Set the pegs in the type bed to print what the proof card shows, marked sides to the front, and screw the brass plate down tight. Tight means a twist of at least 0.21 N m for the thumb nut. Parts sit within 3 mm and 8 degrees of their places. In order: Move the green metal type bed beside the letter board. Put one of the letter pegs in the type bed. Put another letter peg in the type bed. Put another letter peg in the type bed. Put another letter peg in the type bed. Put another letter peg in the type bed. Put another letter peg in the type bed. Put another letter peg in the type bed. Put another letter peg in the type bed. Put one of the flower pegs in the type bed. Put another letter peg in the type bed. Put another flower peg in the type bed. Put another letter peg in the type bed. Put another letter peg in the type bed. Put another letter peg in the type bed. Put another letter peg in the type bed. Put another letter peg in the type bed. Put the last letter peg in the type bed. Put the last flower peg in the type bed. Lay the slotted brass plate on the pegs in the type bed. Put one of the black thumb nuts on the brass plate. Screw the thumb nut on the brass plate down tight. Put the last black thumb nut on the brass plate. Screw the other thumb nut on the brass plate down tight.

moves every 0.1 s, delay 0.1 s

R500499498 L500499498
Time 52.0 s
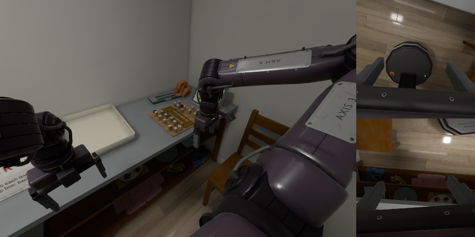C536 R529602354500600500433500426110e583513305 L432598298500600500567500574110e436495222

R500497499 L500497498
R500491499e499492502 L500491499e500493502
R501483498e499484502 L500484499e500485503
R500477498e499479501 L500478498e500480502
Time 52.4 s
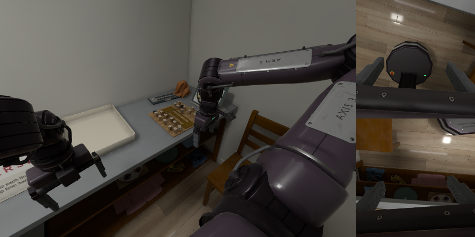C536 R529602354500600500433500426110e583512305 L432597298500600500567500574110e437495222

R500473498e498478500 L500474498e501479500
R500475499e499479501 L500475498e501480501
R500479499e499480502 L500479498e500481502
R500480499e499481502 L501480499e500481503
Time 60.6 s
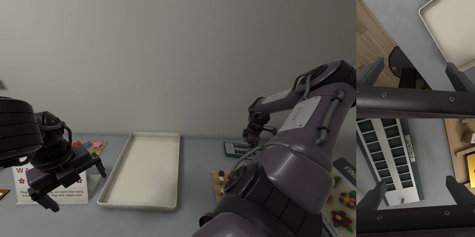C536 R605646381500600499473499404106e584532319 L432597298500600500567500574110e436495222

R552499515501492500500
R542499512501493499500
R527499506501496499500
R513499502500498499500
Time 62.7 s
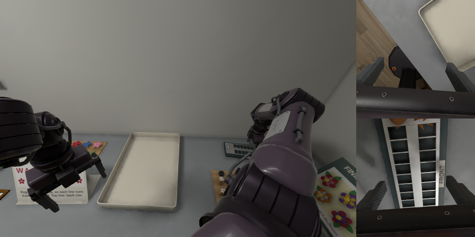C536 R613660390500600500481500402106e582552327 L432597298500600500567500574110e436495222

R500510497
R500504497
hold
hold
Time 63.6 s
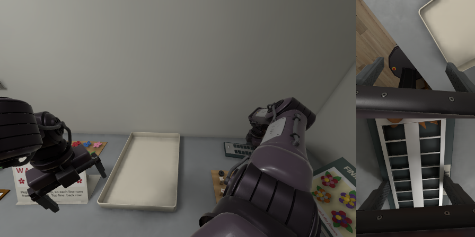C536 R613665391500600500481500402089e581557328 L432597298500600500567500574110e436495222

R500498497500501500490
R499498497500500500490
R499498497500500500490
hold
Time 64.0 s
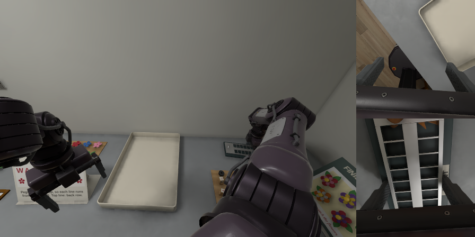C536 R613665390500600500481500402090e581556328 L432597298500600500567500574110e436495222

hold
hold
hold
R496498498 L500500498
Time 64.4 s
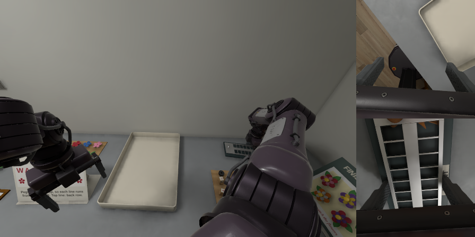C536 R613665390500600500482500402090e581556328 L432597298500600500567500574110e436495222

R491497499 L498500497500499500500
R481497500 L494499493500498500500
R472497502 L489499487500496500500
R465497503 L483500481500494500500
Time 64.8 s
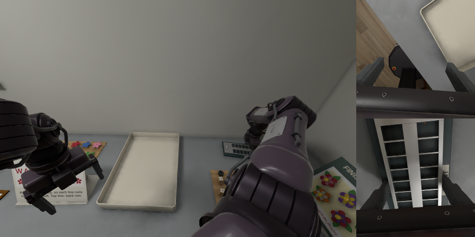C536 R607664391502600499481499402089e580555328 L429597295500600499565501576110e433494220

R465496503 L478500476500492500500
R471491501501500502500 L475500472500490500500
R478483500 L474499469501489500500e480500478
R490465500 L474499467501489500500e472504476
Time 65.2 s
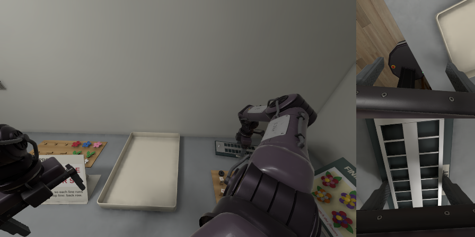C536 R596663392500600499481499402090e581552327 L419597284500600500553500585110e428493209

R497450498 L474499466500489500500e472507476
R496446497501498499500 L473499465500489500500e474509477
R490459495501495500500 L472499466500489500500e475511477
R478476492501488500500 L472500467499489500500e476513477
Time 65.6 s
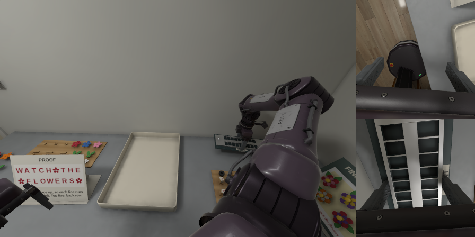C536 R594646392500600500485500401090e581538324 L407597270500600500538500593110e415496197

R466490489500481500500 L472501468499489500500e477515477
R453494487500475501500 L472500469500489500500e478516475
R447494484500472501500 L472500468500489501500e480517475
R443493482500471501500 L473500466500489501500e481519475
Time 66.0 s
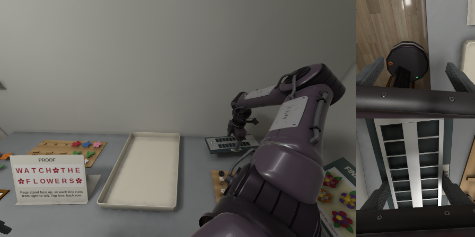C536 R575645387501600500522500402090e579531323 L395597257500600500522500598110e406504183

R443493482500471501500 L474499467500489500500e485519477
R444494482500471501500e488495507 L476499470500490500500e495509482
R446495483500472501500e487497509 L479500474499491500500e504499488
R454494486500476501500e488500509 L484499481500493501500e506495494
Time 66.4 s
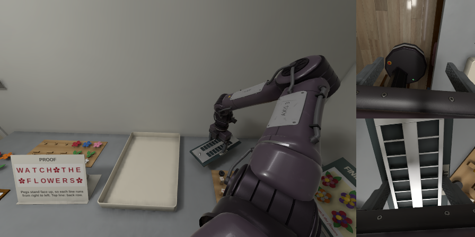C536 R551645381501600500563500422090e575528325 L385598246501600500506500600110e403508174

R464494489500481501500e489501508 L489499486500495501500
R478494492500488501500e492501506 L495500491500497500500
R489494494500495501500e494501504 L498500494500498500500
hold
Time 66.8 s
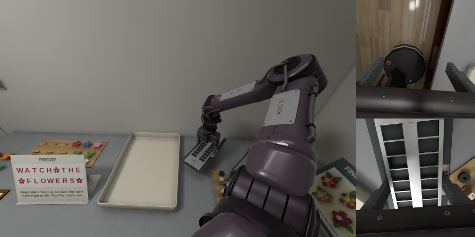C536 R540645378500600500577500436090e573528327 L382598242501600500501500600110e404508171

R499493498
R500493499501500500500
hold
hold
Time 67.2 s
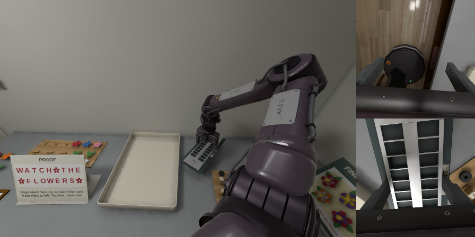C536 R539645378500600500577500437090e572528327 L382597242500600500501500600110e404508171

hold
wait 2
R501493497
hold
hold
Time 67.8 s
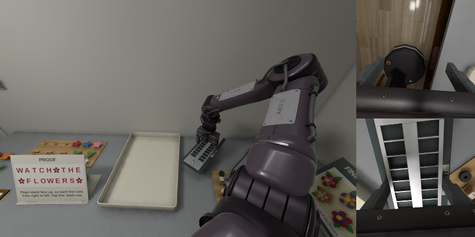C536 R540645378500600500577500436090e572528327 L382597242500600500501500600110e404508171

hold
B500501499
B497507492
B492518480
B488531466
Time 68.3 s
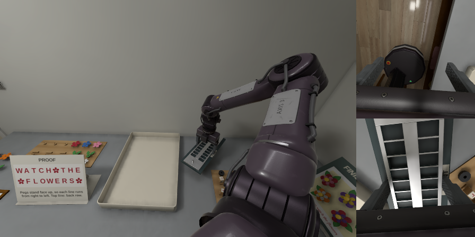C536 R539645377500600500577500436090e573527323 L382597241500600499501501600110e403508169

B484542454
B481550445
B480555440
B479558437
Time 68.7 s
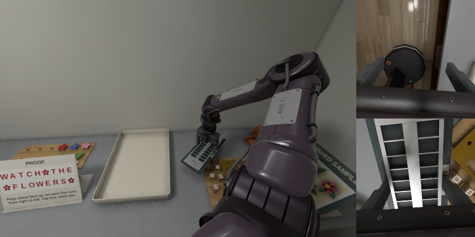C536 R539644377500600500577500436090e573527322 L381597241500600500501500600110e401508169

B479558436
B480555438
B482550444
B484543453
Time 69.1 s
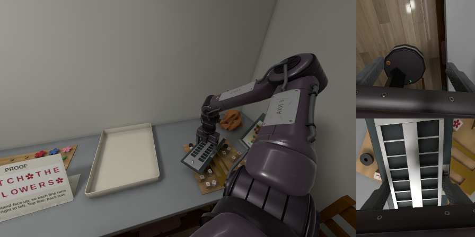C536 R539645378500600500577500436090e573528324 L381598242500600500501500600110e402508171

B488533464
B492521477
B496508490
hold
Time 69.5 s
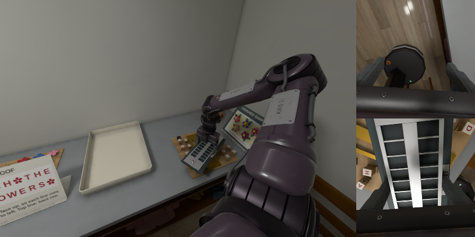C535 R540644379500600500577500436090e573528329 L382598243500600500501500600110e404508174

hold
hold
hold
hold
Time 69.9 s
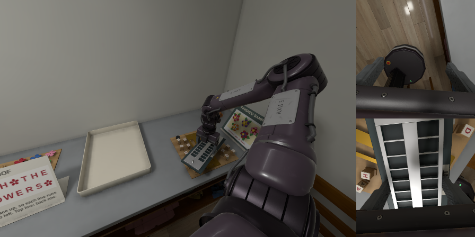C536 R540645377500600500577500436090e572527326 L382597242500600499501501600110e404508170

hold
hold
hold
hold
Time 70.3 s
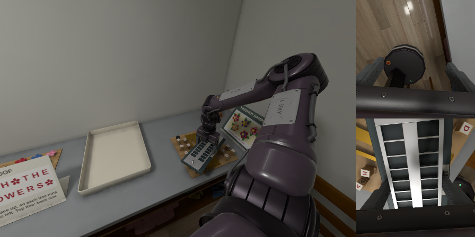C536 R540645378500600500577500436090e573528327 L382598242500600500501500600110e404508171

R498494497500499500500
R493493496500496500500
R481493496501489500500
R469493497501483500500
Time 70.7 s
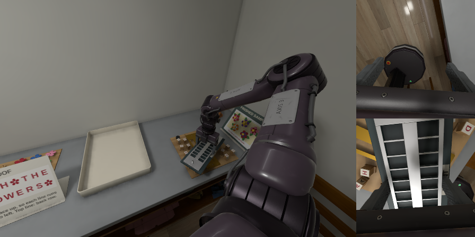C536 R537645377500600500580500440090e571528328 L382597242500600500501500600110e404508171

R457493497500477500500
R448493497500472500500
R442493496500469501500
R441493495500469501500
